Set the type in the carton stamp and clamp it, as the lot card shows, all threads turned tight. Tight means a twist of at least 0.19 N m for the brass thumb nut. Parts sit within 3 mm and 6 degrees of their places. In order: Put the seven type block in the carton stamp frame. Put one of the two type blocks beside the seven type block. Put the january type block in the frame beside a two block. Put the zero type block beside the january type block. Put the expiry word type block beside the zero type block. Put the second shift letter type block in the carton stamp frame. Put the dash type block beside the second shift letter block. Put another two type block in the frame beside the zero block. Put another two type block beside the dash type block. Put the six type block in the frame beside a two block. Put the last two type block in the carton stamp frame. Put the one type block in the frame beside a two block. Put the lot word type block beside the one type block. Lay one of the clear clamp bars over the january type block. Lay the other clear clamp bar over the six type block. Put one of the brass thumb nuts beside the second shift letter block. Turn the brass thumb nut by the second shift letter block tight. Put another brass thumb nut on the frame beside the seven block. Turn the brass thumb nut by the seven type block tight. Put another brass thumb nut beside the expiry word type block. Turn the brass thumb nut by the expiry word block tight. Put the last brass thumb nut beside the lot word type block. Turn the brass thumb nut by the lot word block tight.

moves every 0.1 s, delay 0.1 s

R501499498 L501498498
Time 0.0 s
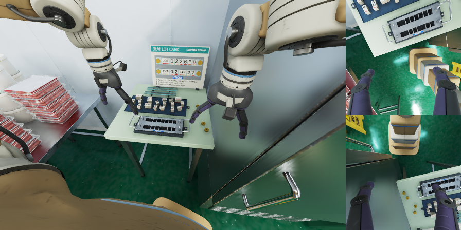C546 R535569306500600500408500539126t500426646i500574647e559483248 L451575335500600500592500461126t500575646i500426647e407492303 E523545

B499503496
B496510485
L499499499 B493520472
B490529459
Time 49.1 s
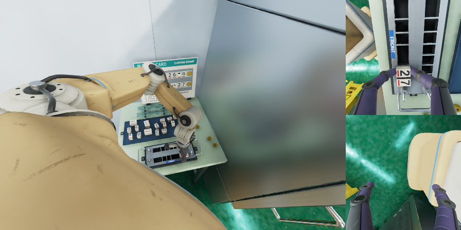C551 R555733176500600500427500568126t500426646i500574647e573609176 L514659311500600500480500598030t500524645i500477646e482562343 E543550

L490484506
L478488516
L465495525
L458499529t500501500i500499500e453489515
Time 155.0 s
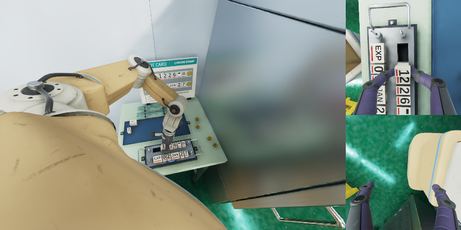C551 R555733176500600500427500568126t500426646i500574647e574609176 L490659321478597490479506598026t500521645i500478646e468558349 E543550

L499499500
L498499499
hold
hold
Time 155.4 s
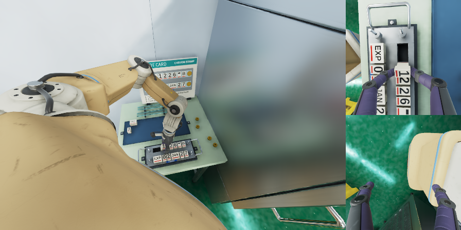C551 R555733176500600500427500568126t500426646i500574647e574609176 L490659321478597490479505598026t500521645i500478646e468559349 E543550

hold
hold
L498492499
L498484499
L499484500
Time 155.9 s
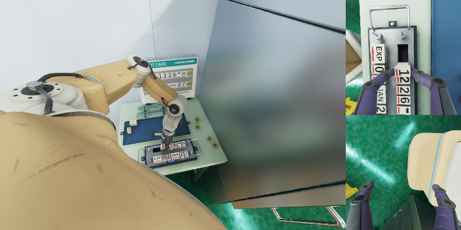C551 R555733176500600500427500568126t500426646i500574647e574609176 L489656321479597490479506598027t500521645i500478646e468557349 E543550

L499488500
L500493499
hold
hold
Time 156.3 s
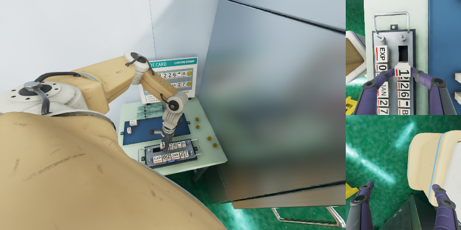C551 R556733176500600500427500568126t500426646i500574647e574609176 L490653321479597490479506598027t500521645i500478646e467555350 E543550

hold
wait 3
L499499499501500495500
L498498499502500490500
L498498498502500488500
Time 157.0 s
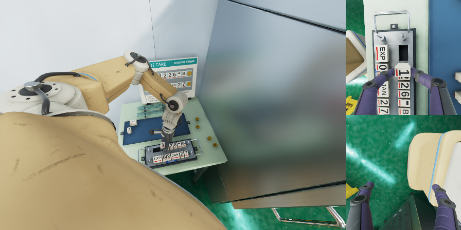C551 R555733176500600500427500568126t500426646i500574647e574609176 L489653321481598490479506598027t500521645i500478646e465555350 E543550

L498498499502500488500
L498498499502500488500
L498498498502500489500
L499499498501500493500
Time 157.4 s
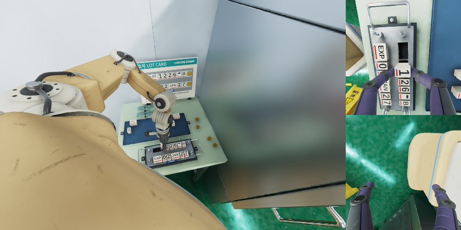C551 R556732176500600500427500568126t500426646i500574647e574609176 L490653321498600493480506598027t500521645i500478646e453555352 E543550

hold
hold
L500499499
hold
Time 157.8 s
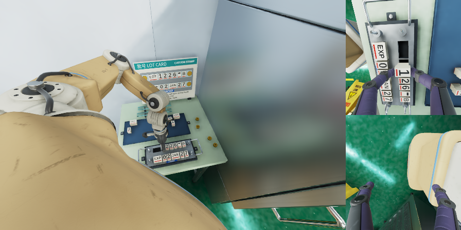C551 R556732176500600500427500568126t500426646i500574647e574609176 L490653321505600494481506598027t500521645i500478646e449555351 E543550

L499499499
hold
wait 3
L499500499
L499502499
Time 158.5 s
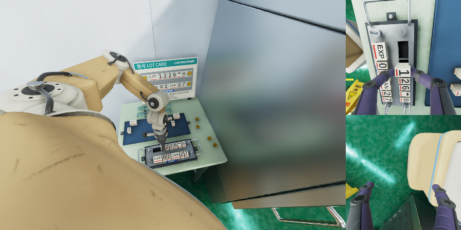C551 R556732176500600500427500568126t500426646i500574647e574609176 L489653321505600494480507598027t500521645i500478646e448555351 E543550

L499504499
L500505499
L500504499
L500504499
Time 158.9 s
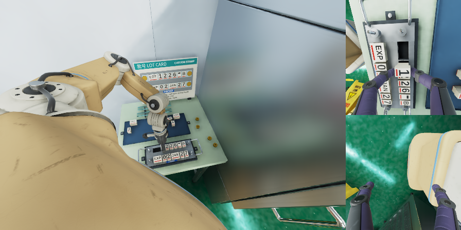C551 R556732176500600500427500568126t500426646i500574647e574609176 L489656321504600494481507598027t500521645i500478646e449557351 E543550

L499504499
L499504499
L499504499
L500504499
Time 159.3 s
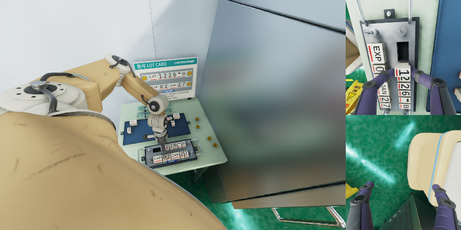C551 R556732176500600500427500568126t500426646i500574647e574609176 L489658321504600494481507598027t500521645i500478646e449558351 E543550

L500504500
L500504499
L500499499
hold
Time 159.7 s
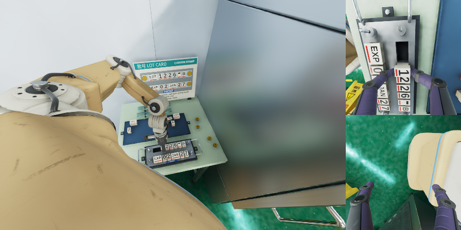C551 R556733176500600500427500568126t500426646i500574647e574609176 L489659321504600495480506598026t500521645i500478646e449559350 E543550

L499499499
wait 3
Lt500489496
Lt500495498i500509497
L500498499t500501500i500499500
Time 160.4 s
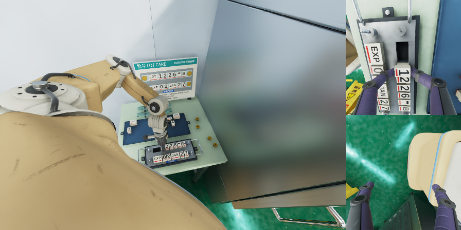C551 R556733176500600500427500568126t500426646i500574647e574609176 L489659321505600494480506598027t500521645i500478646e449559350 E543550

L500497499t500502500i500498500
L500495500t500502500i500497500
L501487503501500500500
L503480509i500499500
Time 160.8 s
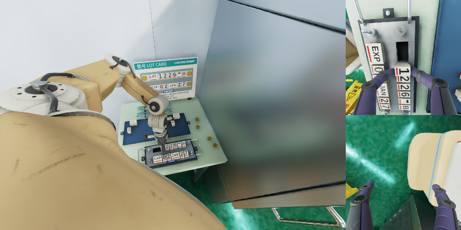C551 R556732176500600500427500568126t500426646i500574647e574609176 L489658321504600494481506598032t500524645i500475646e449558350 E543550

L507484524t500501500
L511493537501500501500t500502500
L514498545
L516500548502500501500
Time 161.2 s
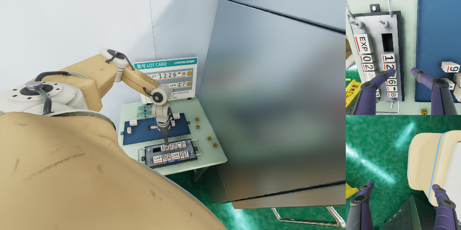C551 R556733176500600500427500568126t500426646i500574647e574609176 L493653334504600496480505598034t500525645i500475646e448554352 E543550

L516500549502500501500
L515499549502500501500e520496501
L515499549502500501500e525497500
L516500549503500501500e530499498
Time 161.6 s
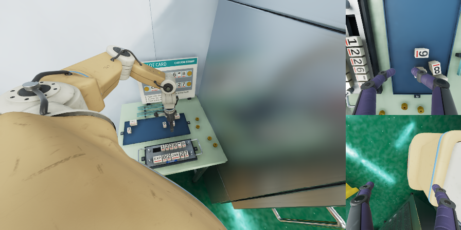C551 R556733176500600500427500568126t500426646i500574647e574609175 L500653356502600497480503598035t500526645i500475646e454552352 E543550

L515500547503500501500
L514500546503500501500t500500501
L510501536
L507502525502500501500
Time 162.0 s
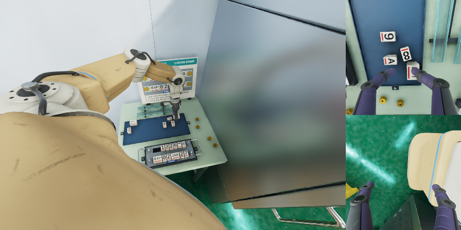C551 R555733176500600500427500568126t500426646i500574647e574609175 L506654376501600499480501598035t500526646i500475646e468553350 E543550

L503501512
L501500503
hold
hold
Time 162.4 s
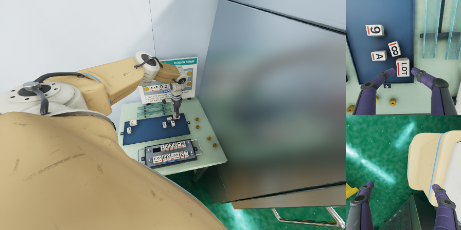C551 R555733176500600500427500568126t500426646i500574647e573609175 L508655381500600500481500598035t500526646i500475646e476555347 E543550

hold
L500502499
L501506498
L500508498
L500508499t500495500i500505500
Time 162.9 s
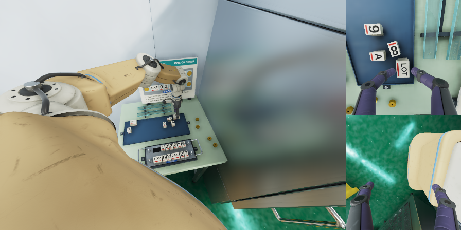C551 R555733176500600500427500568126t500426646i500574647e573609175 L508657381500600500480500598035t500526646i500475646e477557347 E543550

L499505499t500496499i500505499
L499502499t500496500i500504500
Lt500496498i500506498
L499497498t500491497i500513496
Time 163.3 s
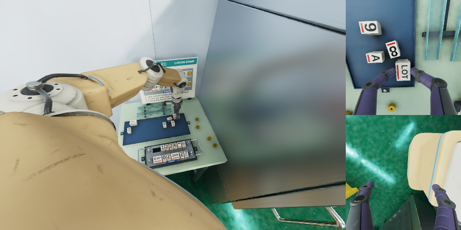C551 R555733176500600500427500568126t500426646i500574647e573609175 L508660382500600500480500598029t500523646i500477646e479559345 E543550

L498485496t500487495i500519493
L497473494
L494468489t500487496i500519494
L491471482
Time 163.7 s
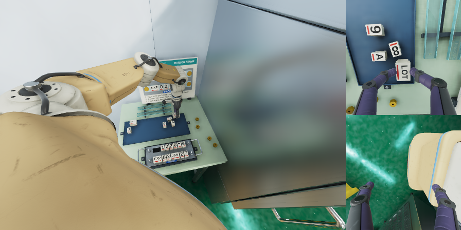C551 R555733176500600500427500568126t500426646i500574647e573609175 L508654380500600501481499598027t500521645i500478646e474554348 E543550

L488477475
L485483469
L482492462
L480497456e473497502
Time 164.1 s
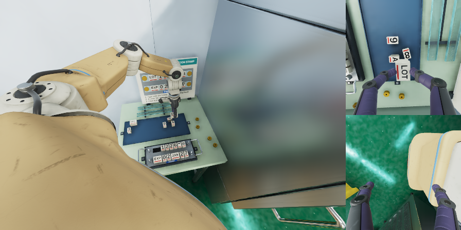C551 R555733176500600500427500568126t500426646i500574647e574609175 L503645371500600501480499598027t500521646i500478646e460547352 E543550

L478501453e477498501
L477503452t500489496i500517494
L477503451
L477503450
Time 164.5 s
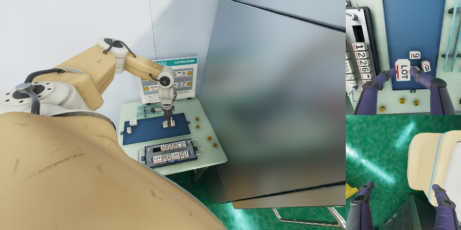C551 R556732176500600500427500568126t500426646i500574647e575608175 L494644352500600502480498598027t500521646i500478646e449546353 E543550

L477503452
L477503452
L480505455
L482508461
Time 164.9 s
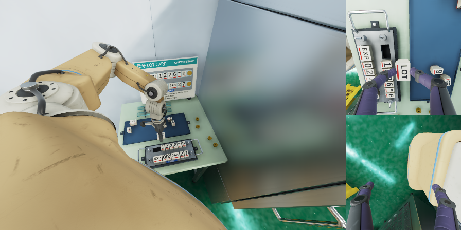C551 R556732176500600500427500568126t500426646i500574647e575608175 L484646331500600501480499598027t500521646i500478646e444550352 E543550

L487513474
L494517486
L498512494
hold
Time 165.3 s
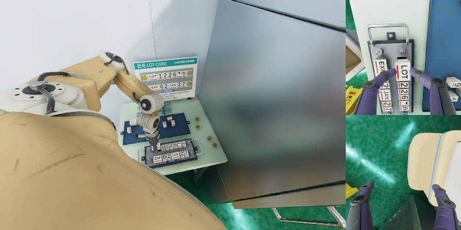C551 R556732176500600500427500568126t500426646i500574647e575608176 L479652319500600501480499598027t500521646i500478646e445556351 E543550

hold
hold
L500499499i500518493
hold
hold
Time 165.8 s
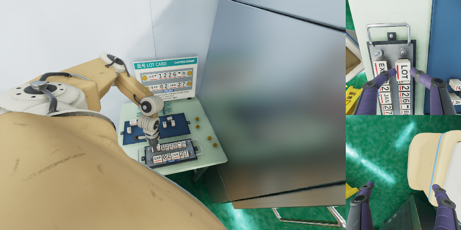C551 R556732176500600500427500568126t500426646i500574647e575608175 L479653319500600500480500598027t500521646i500478646e445557351 E543550

hold
L500499500
L500500500
L501501500
L500502500
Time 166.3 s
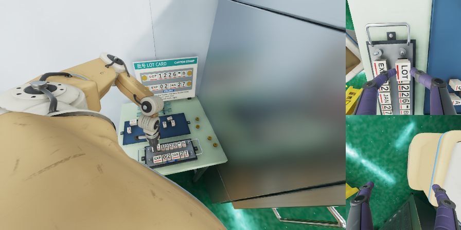C551 R556732176500600500427500568126t500426646i500574647e575608175 L479654319500600500480500598027t500522646i500478646e445557350 E543550

L500503499
L500504499
L500504499
L500498499
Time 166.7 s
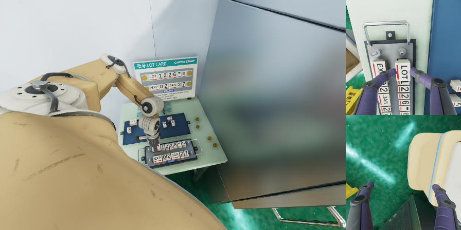C551 R556732176500600500427500568126t500426646i500574647e575608176 L479655319500600501481499598026t500521645i500478646e445558350 E543550

hold
Lt500489497i500520493
hold
hold
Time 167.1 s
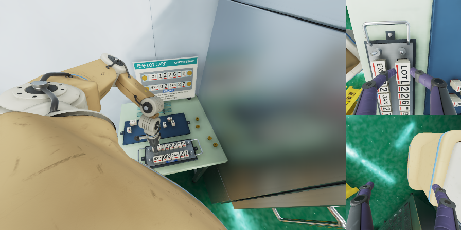C551 R556732176500600500427500568126t500426646i500574647e575608175 L479655319500600500481499598027t500521646i500478646e445558350 E543550

hold
L499494499
L499490499
hold
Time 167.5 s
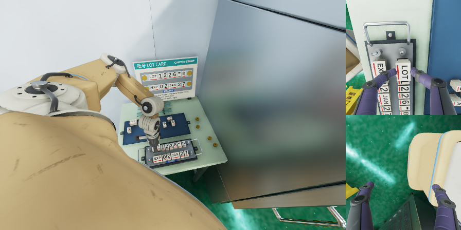C551 R556732176500600500427500568126t500426646i500574647e575608175 L479654319500600500480499598027t500522646i500479646e445558350 E543550

hold
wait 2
Lt500487496i500518494
hold
hold
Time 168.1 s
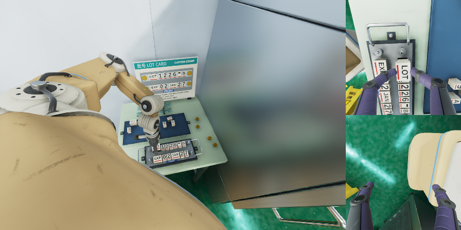C551 R556732176500600500427500568126t500426646i500574647e575608175 L479653319500600500480500598027t500522646i500479646e445557351 E543550

L500499499
L500500498499501500500t500489496i500517494
L500501498i500516494
L500503498
L500504499
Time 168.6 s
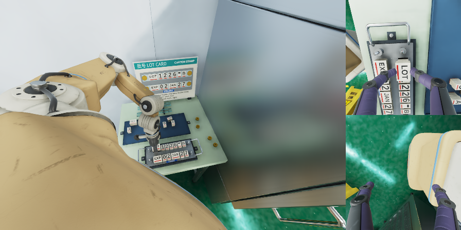C551 R556732176500600500427500568126t500426646i500574647e575608175 L479653319500600500481500598027t500522646i500478646e445557351 E543550

L499504499
L499504499
L500504499
L500504499
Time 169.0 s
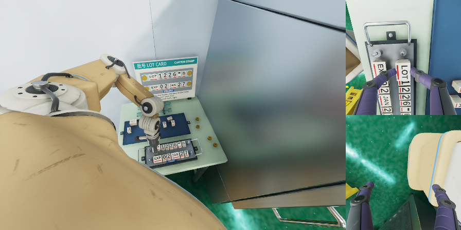C551 R556732176500600500427500568126t500426646i500574647e575608175 L479656319500600499481501598027t500522646i500478646e444558350 E543550

L500503499
L500504499
L500504499
L499502499
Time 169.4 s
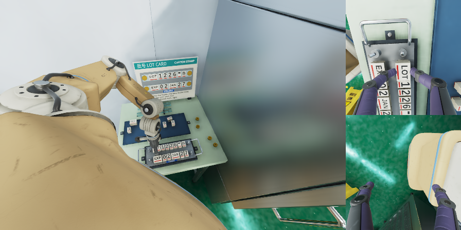C551 R556732176500600500427500568126t500426646i500574647e575608175 L479658319500600499481500598027t500522646i500478646e445560350 E543550

L500500499
L500500499t500488496i500517494
Lt500487496i500518494
hold
Lt500493498i500509497
L500499499t500501500i500501500
L500498499t500502500i500498500
